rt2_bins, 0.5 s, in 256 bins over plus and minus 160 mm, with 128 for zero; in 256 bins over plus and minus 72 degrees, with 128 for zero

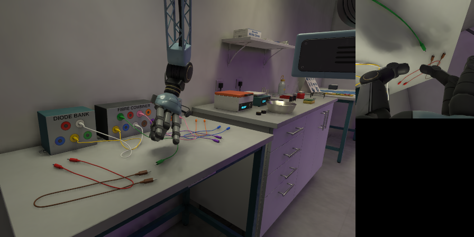R 595 196 73, -2 50 -87, -85 45 28, 23, tips 0 -24 158, 30 125 157, 0 22 160, -30 125 157. Camera 68 702 330, 62 -74 -24, -76 -65 2

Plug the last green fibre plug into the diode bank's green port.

0 99 137 98 120 111 164 216 128 128 128 128 128 128 128 128 128 128 128 128
